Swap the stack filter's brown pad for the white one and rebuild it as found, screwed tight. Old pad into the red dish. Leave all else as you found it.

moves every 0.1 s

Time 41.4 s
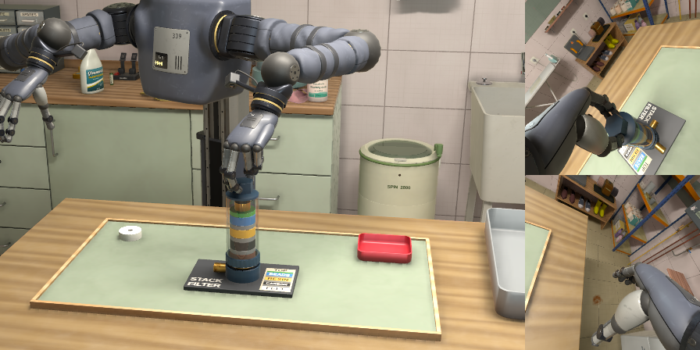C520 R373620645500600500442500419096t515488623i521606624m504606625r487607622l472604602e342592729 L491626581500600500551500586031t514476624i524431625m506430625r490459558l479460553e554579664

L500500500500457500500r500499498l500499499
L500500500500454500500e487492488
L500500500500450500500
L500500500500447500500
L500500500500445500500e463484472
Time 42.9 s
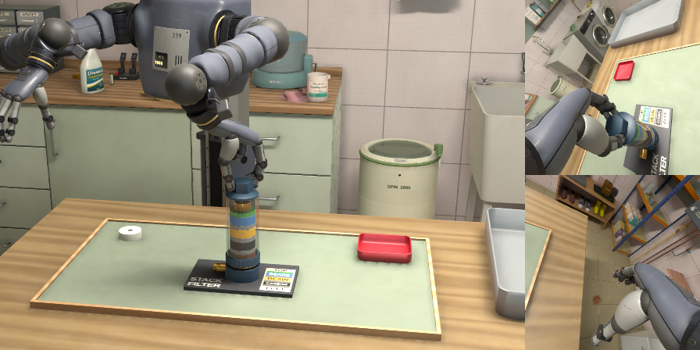C520 R373620645500600500442500419096t515488623i521606624m504606625r487607622l472604602e342592729 L491626581500600500417500445031t515476624i524431625m506430625r490458556l478459552e502569639

L501497500500499500500
hold
hold
hold
hold
hold
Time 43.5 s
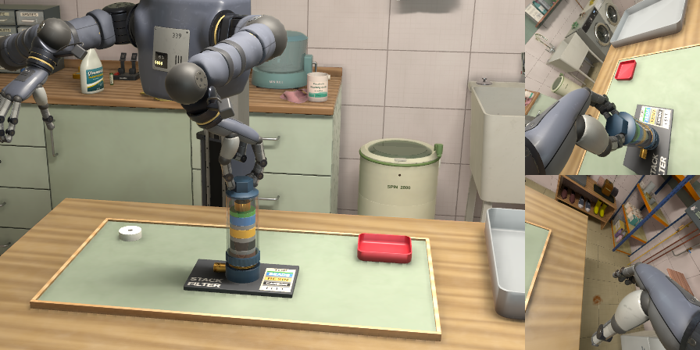C520 R373620645500600500442500419096t515488623i521606624m504606625r487607622l472604602e342592729 L491626581500600500417500444031t515476624i524431625m506430625r490458556l478459552e501568639

hold
L500498501
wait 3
L500498500
L500496500
L500495501
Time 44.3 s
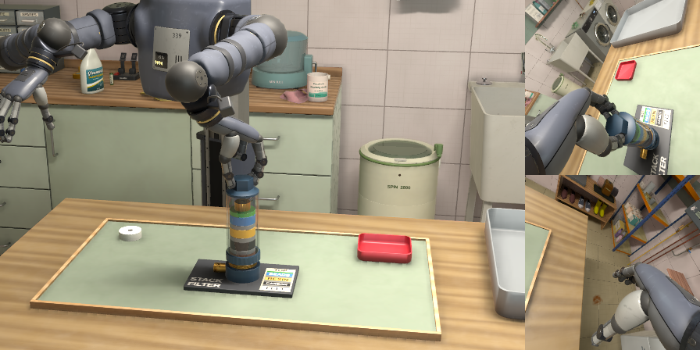C520 R373620645500600500442500419096t515488623i521606624m504606625r487607622l472604602e342592729 L491625581500600500417500444031t515476624i524431625m506430625r490458556l478459552e502568639

L500495501500503500500
L500497501500515500500e511490503
L500498500500530500500
L501498501500544500500
L501499501499552500500e542485513
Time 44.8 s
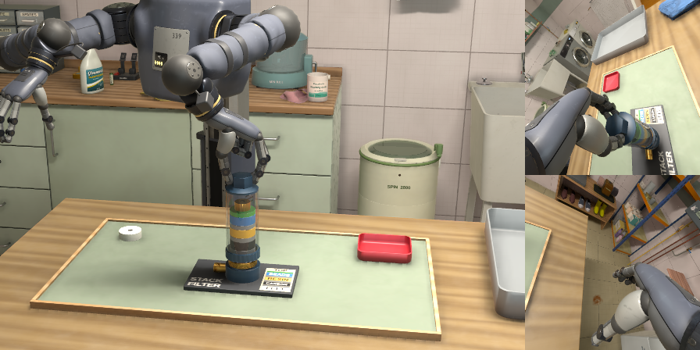C520 R373620645500600500442500419096t515488623i521606624m504606625r487607622l472604602e342592729 L491623581500600500402500481031t515476624i524431625m506430625r490458556l478459552e511563641

L500500501500555500500
L499500501500555500500e549507517
L499500501500548500500e547519517
L500498500500539500500
L500496500500525500500
